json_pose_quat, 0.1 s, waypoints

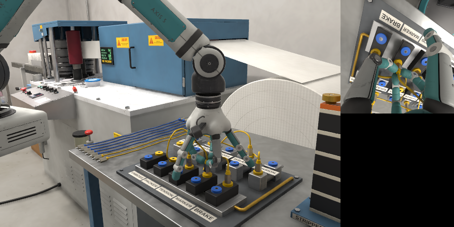R 317 -489 881, 1 0 -100, 70 72 1, 10, tips 0 -11 131, 90 -29 145, 10 11 132, -10 8 130, -99 -32 141. Base. Camera -289 -756 1189, 82 50 -26, 51 -86 -3
{"arm": {"position": [0.317, -0.489, 0.881], "rotation": [0.002, 0.376, 0.927, 0.004], "gripper": 0.010, "thumb": [0.000, -0.011, 0.131], "index": [0.090, -0.029, 0.145], "middle": [0.010, 0.011, 0.132], "ring": [-0.010, 0.008, 0.130], "little": [-0.099, -0.032, 0.141]}, "base": [0.000, 0.000, 0.000]}

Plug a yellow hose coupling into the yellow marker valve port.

{"arm": {"position": [0.317, -0.489, 0.875], "rotation": [-0.001, 0.376, 0.927, 0.001], "gripper": 0.001, "thumb": [0.000, 0.000, 0.121], "middle": [0.000, 0.000, 0.122], "ring": [0.000, 0.000, 0.122], "little": [-0.100, -0.033, 0.140]}, "base": [0.000, -0.001, 0.000]}
